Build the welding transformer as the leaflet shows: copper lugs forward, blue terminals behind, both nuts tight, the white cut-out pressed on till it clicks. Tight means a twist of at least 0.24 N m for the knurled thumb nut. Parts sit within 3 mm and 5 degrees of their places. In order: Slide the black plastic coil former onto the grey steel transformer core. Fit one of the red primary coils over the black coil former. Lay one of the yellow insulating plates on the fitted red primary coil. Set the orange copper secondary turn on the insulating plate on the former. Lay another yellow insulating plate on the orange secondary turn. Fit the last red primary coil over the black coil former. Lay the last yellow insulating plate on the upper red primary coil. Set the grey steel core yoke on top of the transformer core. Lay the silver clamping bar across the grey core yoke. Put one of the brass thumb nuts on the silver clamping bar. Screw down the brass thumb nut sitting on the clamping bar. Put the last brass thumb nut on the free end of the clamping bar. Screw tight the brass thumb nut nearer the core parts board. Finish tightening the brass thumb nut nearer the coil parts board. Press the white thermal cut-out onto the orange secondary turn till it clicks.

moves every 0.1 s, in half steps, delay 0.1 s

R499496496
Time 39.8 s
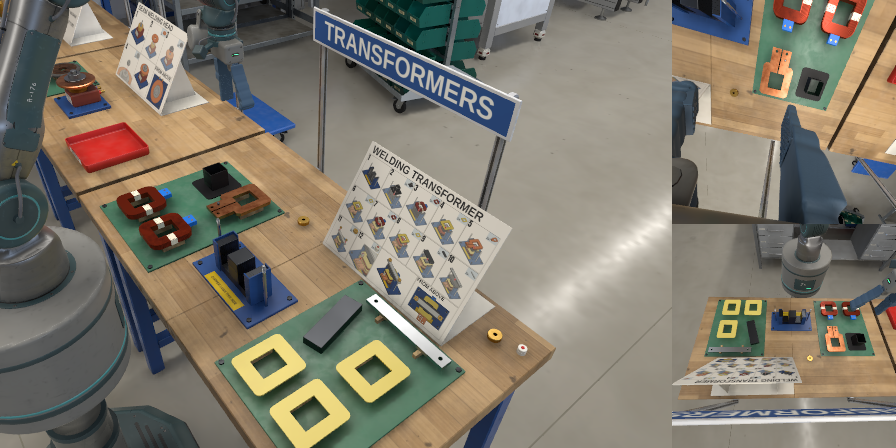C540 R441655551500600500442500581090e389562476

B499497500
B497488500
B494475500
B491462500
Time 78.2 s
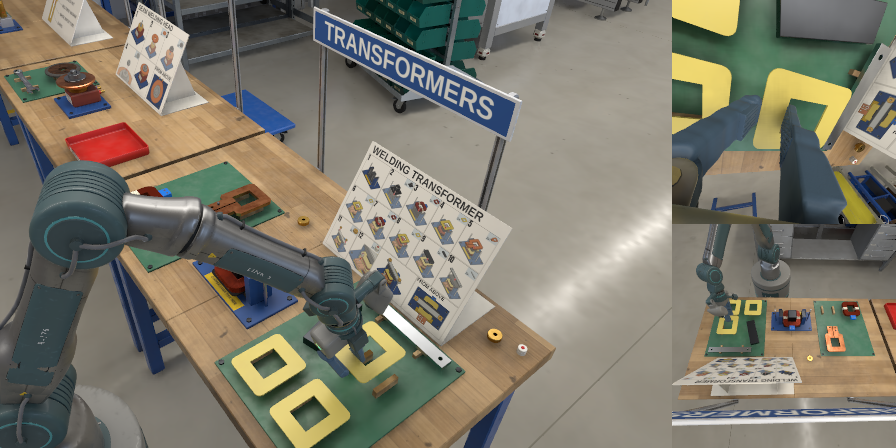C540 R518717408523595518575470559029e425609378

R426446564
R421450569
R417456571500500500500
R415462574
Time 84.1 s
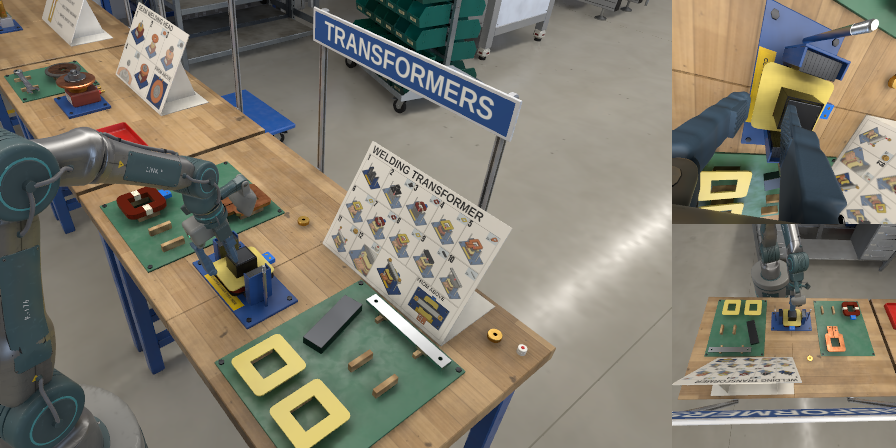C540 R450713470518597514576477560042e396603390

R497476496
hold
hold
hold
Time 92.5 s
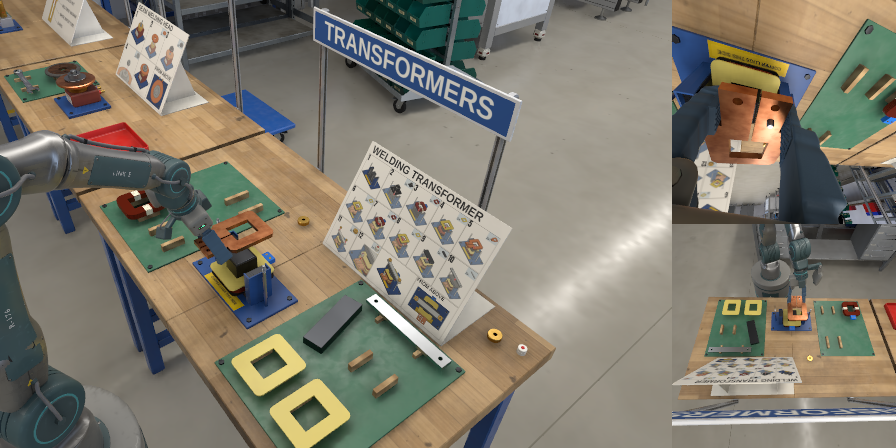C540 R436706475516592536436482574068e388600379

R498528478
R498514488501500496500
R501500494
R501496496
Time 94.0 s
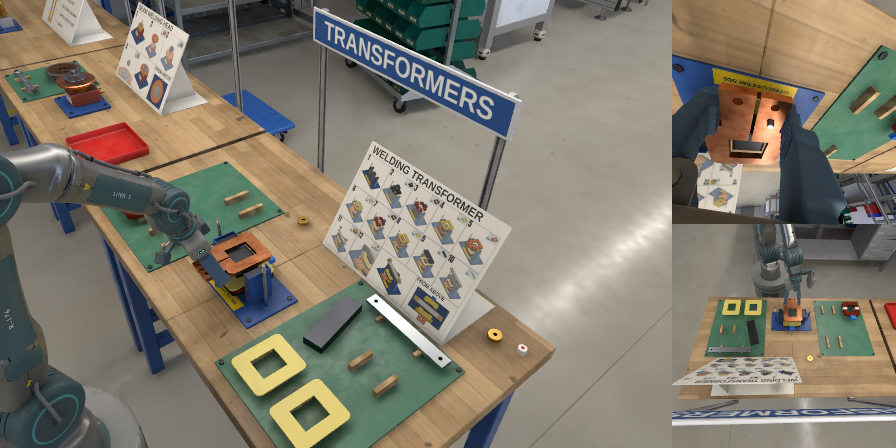C540 R436716470515592536436482574068e389600379

R499500496
R499500496
R501496496
R501494496
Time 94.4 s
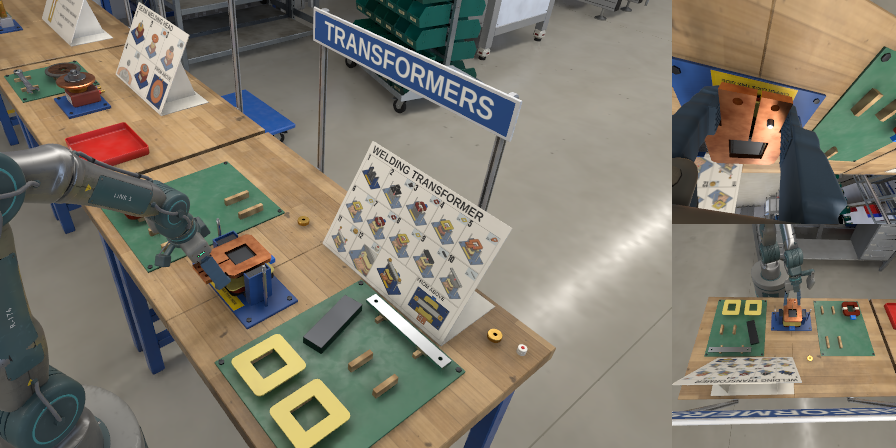C540 R435717470515592536436482574068e390600380

hold
hold
R501500496496500501500
R501508496491500508500
R499512494485500517500
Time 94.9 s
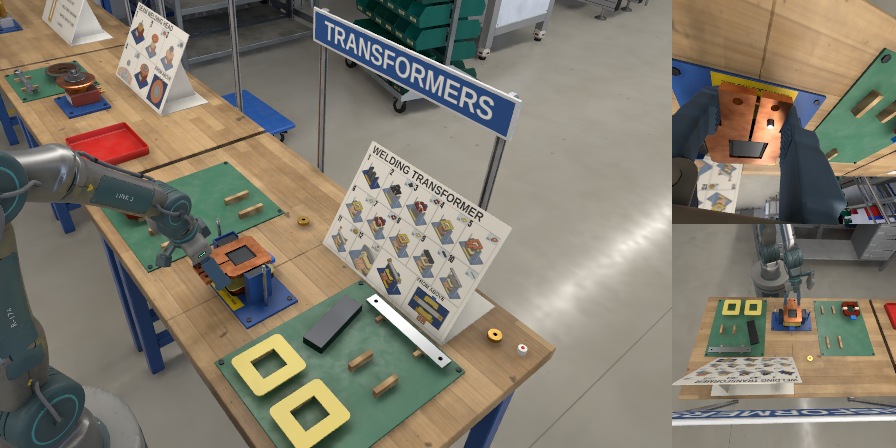C540 R435718470513593534436482575068e390600381

R497508494480500524500
R495504493478500526500
R494506491478500526500
R492510491481500530500
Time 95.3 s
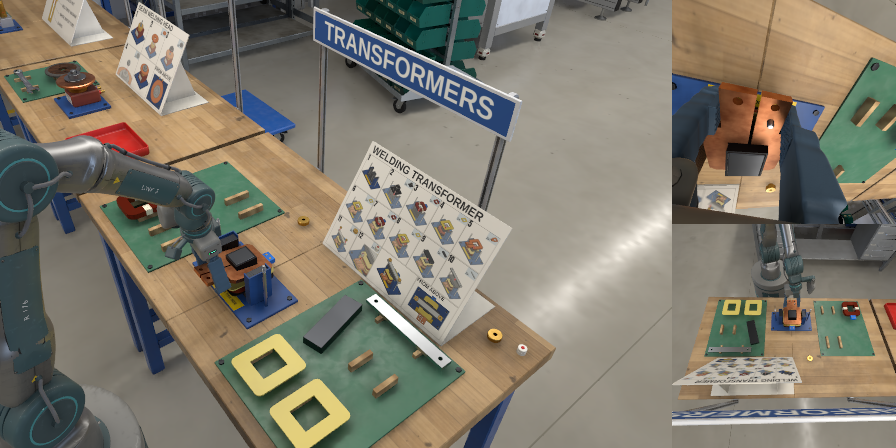C540 R435721469496598521439481577068e396602389

R493512493487500529500
R495512495494500521500
R499512494498500513500
R499508494499500504500
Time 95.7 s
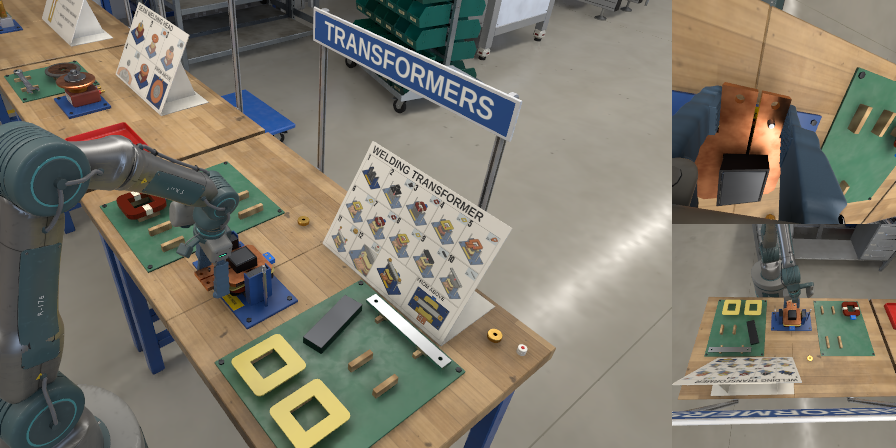C540 R434724469478597514442476578067e403605397

R499510496499502506511
hold
hold
hold
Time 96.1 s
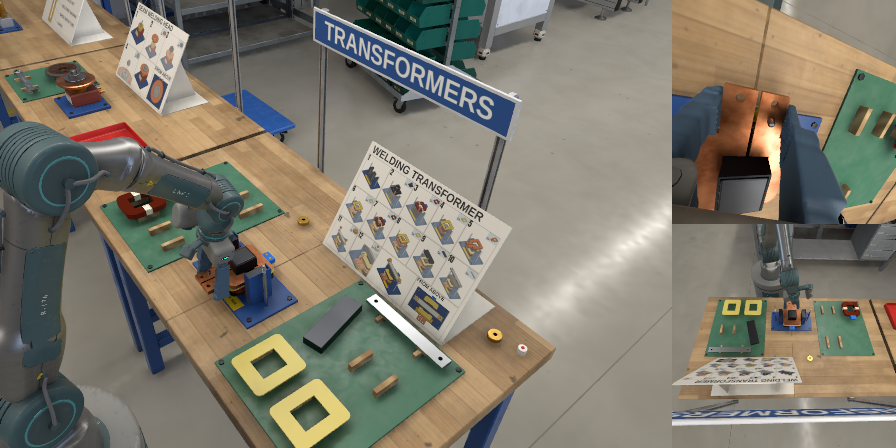C540 R434725469475596513443475578072e405606399

hold
hold
R495496497
R491490497
R493472493500504498500
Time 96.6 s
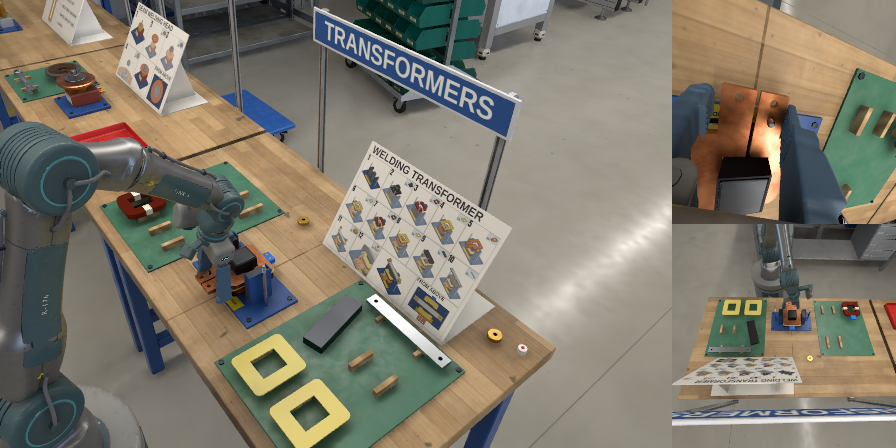C540 R433725469475596513444474579078e405607399

R503458483501508496466
R522452462506522487500
R539458442510538476500
R550470428518552466500
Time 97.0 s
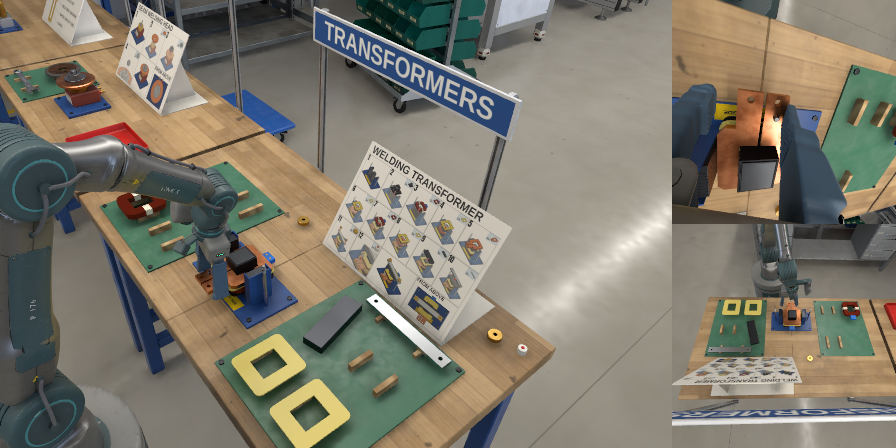C540 R437717462486597520454476585057e397602387

R556482423526560461500
R559488421528564463500
R560490416529566469500
R561496410526570483500
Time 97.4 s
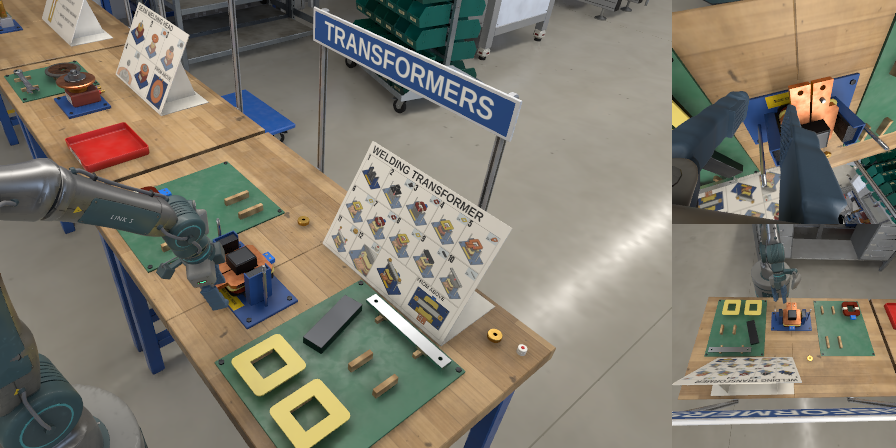C540 R447714449517592535482468593044e386599372

R560500402518574499500
R561506398509576517500
R559512394501574528500
R557518395496570533500
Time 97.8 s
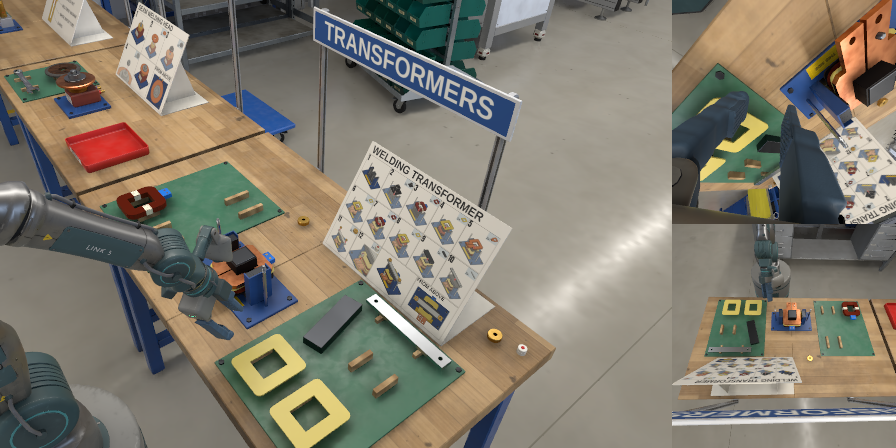C540 R459715429532589532530459586044e378600364

R553522399496562533500
R546524413498552525500
R535526431501540516500
R519522456499524506500
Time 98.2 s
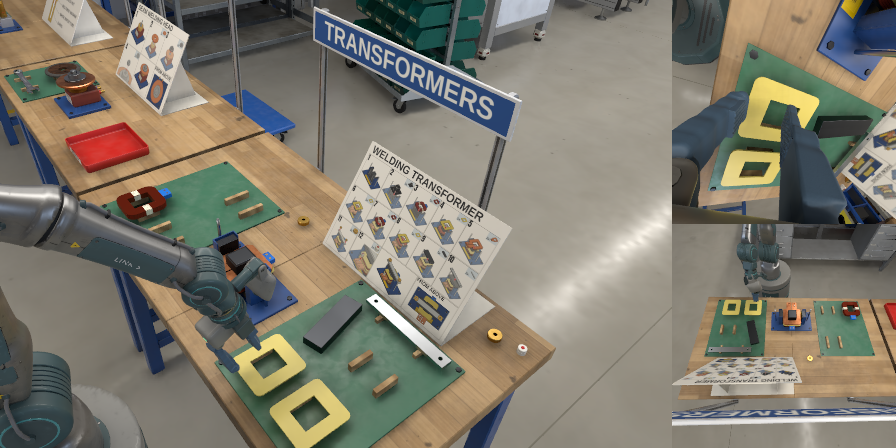C540 R469720411523595520569470566044e385599369

R510516478498512502500
hold
R502502498
R500498498500502498500
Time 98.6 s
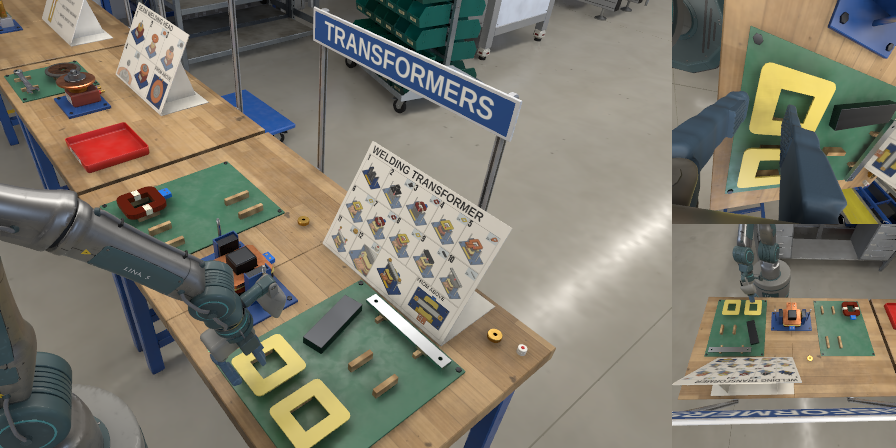C540 R471723407522596518575471560044e389600371

hold
hold
R498498500
hold
R496500503
